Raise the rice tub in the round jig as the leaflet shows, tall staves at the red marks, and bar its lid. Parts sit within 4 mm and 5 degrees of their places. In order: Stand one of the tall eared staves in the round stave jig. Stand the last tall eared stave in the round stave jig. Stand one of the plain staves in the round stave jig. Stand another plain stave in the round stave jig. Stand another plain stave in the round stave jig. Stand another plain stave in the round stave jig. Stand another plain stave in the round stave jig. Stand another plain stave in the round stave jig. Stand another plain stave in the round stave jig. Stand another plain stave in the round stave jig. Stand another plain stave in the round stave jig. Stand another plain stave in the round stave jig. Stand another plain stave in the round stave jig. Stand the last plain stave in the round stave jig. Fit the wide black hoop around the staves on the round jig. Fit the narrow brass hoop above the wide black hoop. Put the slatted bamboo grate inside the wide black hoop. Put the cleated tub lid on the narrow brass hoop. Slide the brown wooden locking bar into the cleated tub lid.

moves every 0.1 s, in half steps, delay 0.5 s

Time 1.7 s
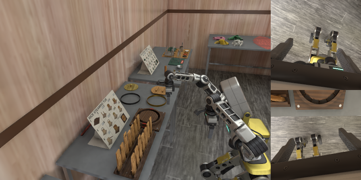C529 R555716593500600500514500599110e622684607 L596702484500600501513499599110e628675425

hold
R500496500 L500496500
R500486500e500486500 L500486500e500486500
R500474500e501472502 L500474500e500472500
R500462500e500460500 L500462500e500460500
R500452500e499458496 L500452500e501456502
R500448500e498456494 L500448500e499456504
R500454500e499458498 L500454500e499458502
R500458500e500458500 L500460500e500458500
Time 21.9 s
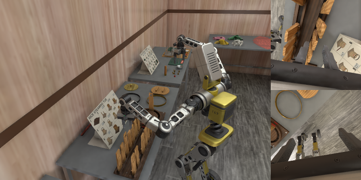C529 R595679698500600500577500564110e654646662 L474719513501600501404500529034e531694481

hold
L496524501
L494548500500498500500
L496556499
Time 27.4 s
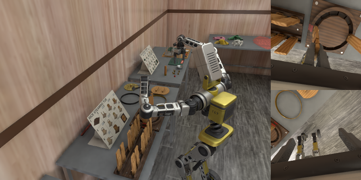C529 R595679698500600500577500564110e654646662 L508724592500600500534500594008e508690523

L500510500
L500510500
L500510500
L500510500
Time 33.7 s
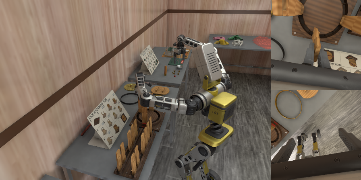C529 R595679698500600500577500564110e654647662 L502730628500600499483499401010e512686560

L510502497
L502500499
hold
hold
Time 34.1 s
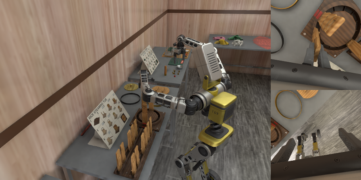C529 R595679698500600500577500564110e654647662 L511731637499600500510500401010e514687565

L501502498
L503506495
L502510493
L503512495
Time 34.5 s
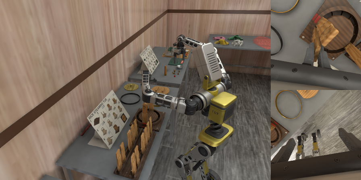C529 R595679698500600500577500564110e654647662 L513732636500600500510500401010e513687565

L501512498
L500512500
L500510500
L500510500
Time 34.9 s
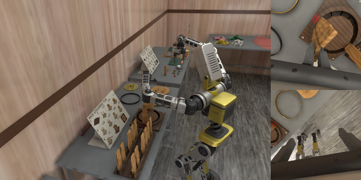C529 R595679698500600500577500564110e654647662 L514733635500600500510500400010e513687564

L500510500
L500512500
L500512500
L500512500
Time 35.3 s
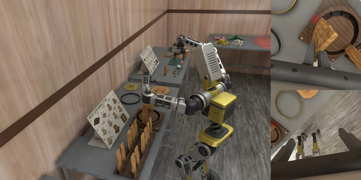C529 R595679698500600500577500564110e654647662 L514736635500600500510500400010e513689564

L500510500
L501510502
L501508502
hold
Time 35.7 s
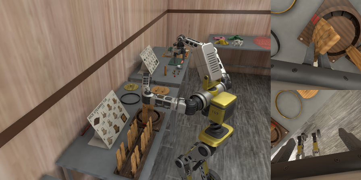C529 R595679698500600500577500564110e654647662 L514738635500600500510500400010e513690563

L500502500
hold
hold
L500502500499500498524
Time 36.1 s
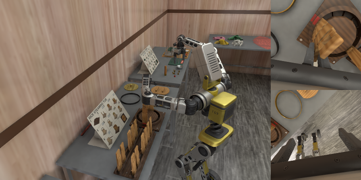C529 R595679698500600500577500564110e654647662 L514740635500600500510500400010e513691564

hold
L500502500500500500500
hold
L500488500
L498460501
L496438493500504500500
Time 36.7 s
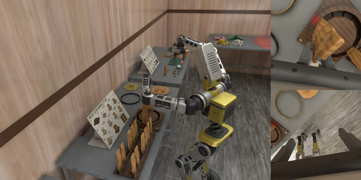C529 R595679698500600500577500564110e654647662 L514740635500600500510500400034e513691564

L493430475500514500500
L483436449500532500500
L475448418500556500500
L466460395498574501500
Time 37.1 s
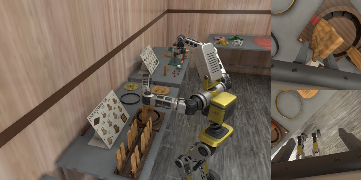C529 R595679698500600500577500564110e654647662 L514737635500600500510500400034e513689564

L464468386498582501500
L467478389499580498500
L469486397499574498500
L472492414498562499500
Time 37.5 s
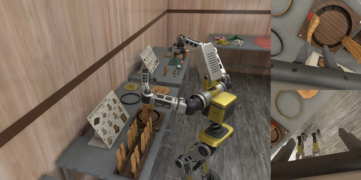C529 R595679698500600500577500564110e654647662 L511724625500600500486500401034e510684554

L480498437498546501500
L482502443500540500500
L477506425499550498500
L472514406498566499500
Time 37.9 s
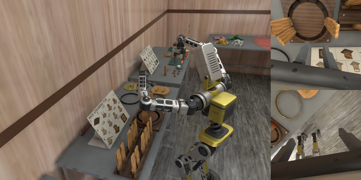C529 R595679698500600500577500564110e654647662 L503718602500600501434500425034e508685533

L468522395500576500500
L465530391500580500500
L466538393500580500500
L472538408498570499500
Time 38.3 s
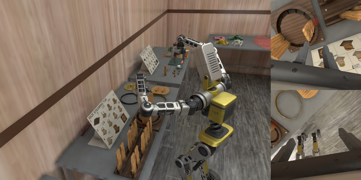C529 R595679698500600500577500564110e654647662 L499718587500600500412500453034e509688520

L479530431498552499500
L486518458500534500500
L495508483500516500500
L499502496
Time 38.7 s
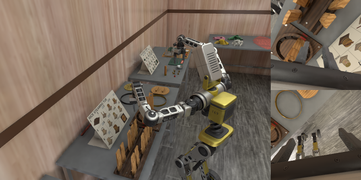C529 R595679698500600500577500564110e654647662 L491725564500600501400500508034e516692500

hold
hold
L499524502
L499546502
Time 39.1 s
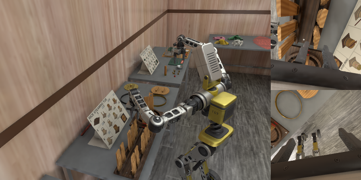C529 R595679698500600500577500564110e654647662 L488729554500600500406500534034e521693492

L498556501
L499550498
L500534500
L500516500501500502466
hold
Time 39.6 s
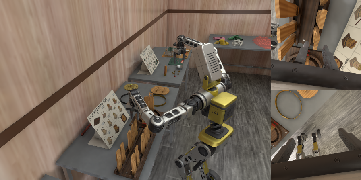C529 R595679698500600500577500564110e654647662 L488733554500600500406500534034e521693492

hold
L500500500
hold
hold
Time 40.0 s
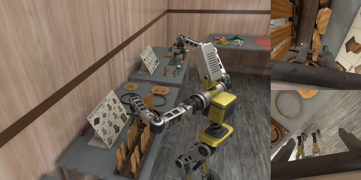C529 R595679698500600500577500564110e654647662 L488741554500600500406500534034e522694491

L500494500
L500464500
L500436506500496500500
L504442528500480500500
L504466553500460500500
L507486577500434500500e465490560
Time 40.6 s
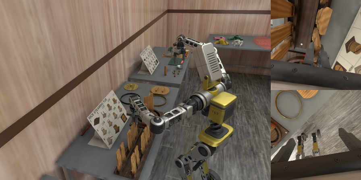C529 R595679698500600500577500564110e654647662 L488742554500600500406500534010e522694491

Re504494501 L509496593500414500500e462486573
L510500601500404500500e464488581
L510500601501400502500
L510500601501400502500
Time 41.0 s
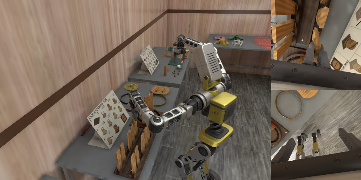C529 R595679697500600500577500564110e654647662 L488731558500600500403500525010e518693496

L512500601502400499500
L510500601502400499500
L510500601501400502500
L510500601501402502500e499486592
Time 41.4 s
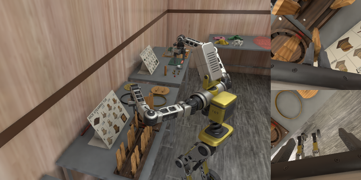C529 R595679698500600500577500563110e654646662 L490730578500600499407500463010e510691513

L512500601501402502500
L510498601501400502500
L511502597501406502500
L518504580502430501500
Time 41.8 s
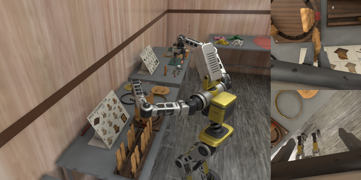C529 R595679698500600500577500564110e654646662 L492730599501600500456500410010e507690533

L529504560502460499500
L539506535500482500500
L540508518
L527506507
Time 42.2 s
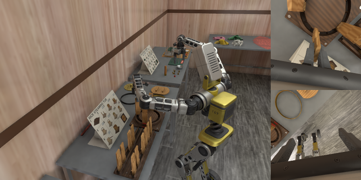C529 R595679698500600500577500564110e654646662 L495730621500600499527499404010e510687554

L511502501
hold
hold
hold
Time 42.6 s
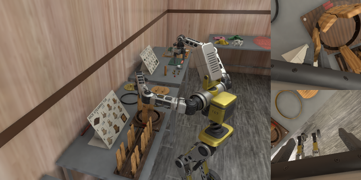C529 R595679698500600500577500564110e654646662 L502731632500600500552500415010e512687562

L501504498
L503508495
L503510495
L501510498
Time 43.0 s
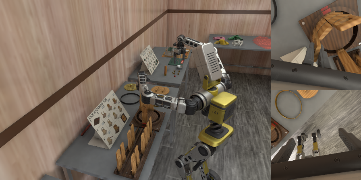C529 R595679698500600500577500564110e654646662 L504732633500600500552500415010e512688562

L500512500
L500512500
L500512500
L500510500
L500510500
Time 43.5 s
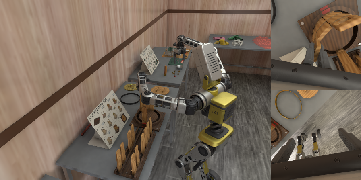C529 R595679698500600500577500564110e654646662 L504734632500600500552500415010e512689561

L500512500
L500512500
L501512502
L501512502
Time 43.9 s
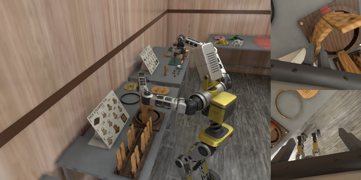C529 R595679698500600500577500564110e654646662 L504736632500600500552500415010e512690561

L500510500
L500506500
hold
hold
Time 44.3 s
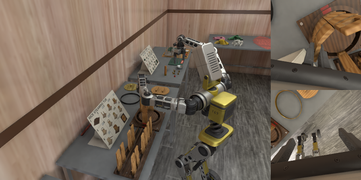C529 R595679698500600500577500564110e654646662 L504739632500600500552500415010e512691561

L500502500500500500524
hold
hold
hold
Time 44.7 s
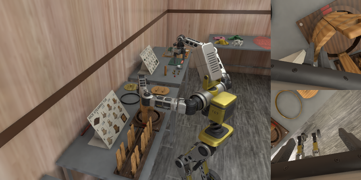C529 R595679698500600500577500564110e654646662 L504740632500600500552500415010e512692561

L500484500
L500456500
L500438500500502500500
L501440496500506500500
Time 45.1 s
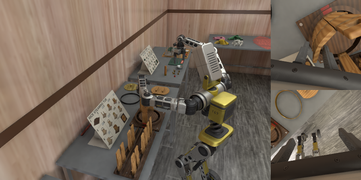C529 R595679698500600500577500564110e654646662 L504740632500600500552500415034e512692561

L496458478500520500500
L490480449500540500500
L481498418500562500500
L472504394499580498500
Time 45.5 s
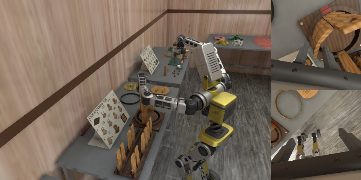C529 R595679698500600500577500564110e654646662 L504733632500600500551500414034e512688561

L469504382499590498500
L468504378500592500500
L468506378500594500500
L468506378498594499500
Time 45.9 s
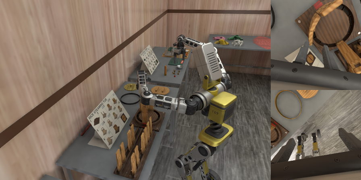C529 R595679698500600500577500564110e654646662 L502727622500600500526500403034e509687552

L468504378498594499500
L470504378500594500500
L472504377500594500500
L474502377498596501500
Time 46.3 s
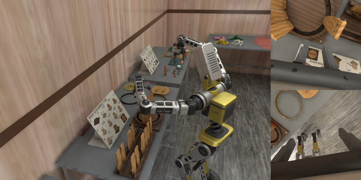C529 R595679698500600500577500564110e654646662 L495728596500600501460501409034e508690527

L474500378498594499500
L475500380499590498500
L479500396499578498500
L487500423500560500500
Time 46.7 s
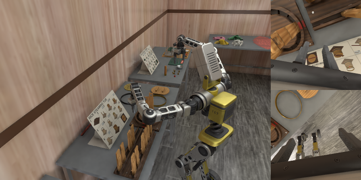C529 R595679698500600500577500564110e654646662 L489729570500600501411500455034e514692504

L491500455498538501500
hold
L499500496
L500500500500500500500
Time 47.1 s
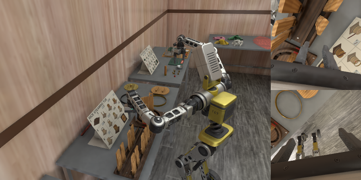C529 R595679697500600500577500564110e654646662 L484729545500600501402500518034e524693488

hold
hold
L501524502
L501546502e506506492
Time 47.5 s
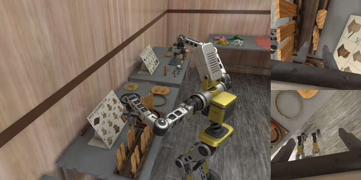C529 R595679698500600500577500564110e654646662 L482729539500600500406500534034e526693485

L500556500e506508490
L500550500e504504493
L500532500e503500495
L500516500501500502466e501500496
Le501500498
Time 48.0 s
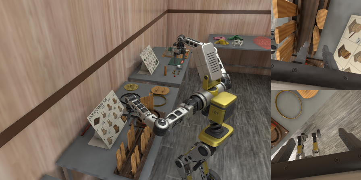C529 R595679698500600500577500563110e654647662 L483734539500600500406500534034e527693485

L500500500500500500500
hold
hold
hold
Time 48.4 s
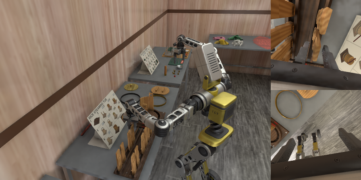C529 R595679698500600500577500564110e654646662 L482742539500600500406500534033e528694484

L500494500
L500466500
L499438504500498500500
L502442520500484500500
L504462543500466500500
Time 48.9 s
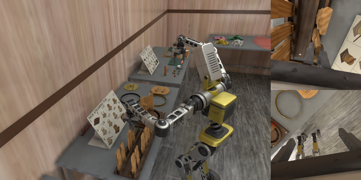C529 R595679698500600500577500564110e654646662 L482742539500600500406500534010e528694484

L505484563500442500500
L506494579500420500500
L507500585500410500500
L507500585500408500500
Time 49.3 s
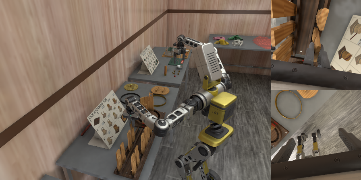C529 R595679698500600500577500564110e654646662 L483732541500600500405500530010e526693486

L507500583501406502500e469492561
L507500585501406502500e472488562
L507500585501406502500e473488566
L507500585502406499500
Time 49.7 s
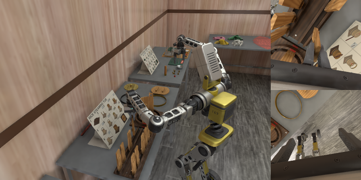C529 R595679698500600500577500564110e654646662 L484730557500600500403500477010e518693496

L507500583502406499500
L509500583500408500500
L509500585501408502500
L507500585501406502500
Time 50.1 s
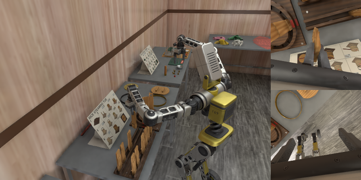C529 R595679698500600500577500563110e654646662 L486730575500600500439499421010e512691510

L507500585500406500500
L507500585500406500500
L507500583501408502500e505486577
L508500581501414502500e509486576
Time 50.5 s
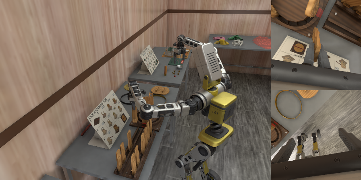C529 R595679698500600500577500564110e654646662 L487730593500600500503500400010e508690526

L515500568502442501500
L526504555502474499500
L530508539500492500500
L531508529
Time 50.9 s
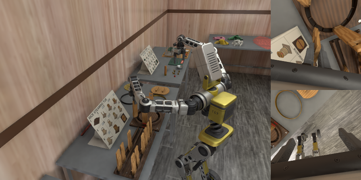C529 R595679698500600500577500563110e654647662 L489730611500600499566499425010e508688543

L521506515
hold
hold
L500500500
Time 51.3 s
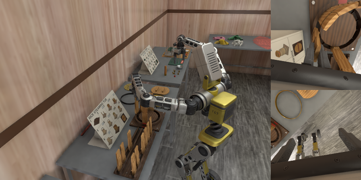C529 R595679698500600500577500564110e654646662 L494731623500600500584500446010e510688554

hold
L502504499
L506508498
L504510499
L501510498
